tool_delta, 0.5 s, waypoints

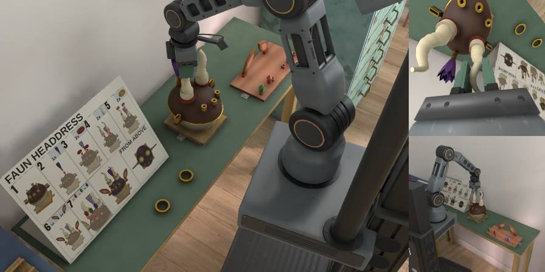R -52 898 963, 0 100 -1, 15 -1 -99, 21. Base. Camera 1152, 0 78 63, 100 0 0

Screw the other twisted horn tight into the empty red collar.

R500500500501499634494 B500500500
